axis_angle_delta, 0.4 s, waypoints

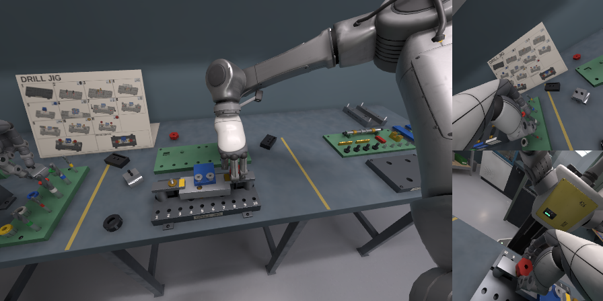R 449 -89 116, 1 -2 -100, -100 7 -1, 29, tips 15 27 134, 26 73 135, 6 72 135, -12 47 60. L 462 380 192, 0 0 -100, -97 -23 0, 6, tips 16 -34 134, 17 -67 135, 7 -47 80, -11 -43 71. Base. Head -9 41. Camera 138 -12 464, 74 -12 -66, -16 -99 0

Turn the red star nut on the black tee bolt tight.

right position: 0.1 0.1 -0.1; rotation: 0.02 -0.01 -1.00 53.1; gripper: 1.5; thumb: 0.0 1.0 -0.2; index: -0.1 -0.5 -0.1; middle: 0.1 -0.4 -0.2; ring: 0.0 0.0 0.0
left position: 0.0 0.0 0.0; gripper: 0.6; thumb: 0.0 0.0 -0.1; index: 0.0 0.0 0.0; middle: 0.0 0.0 0.0; ring: 0.0 0.0 0.0
base: 0.0 0.0 0.0
head: 0.2 0.0
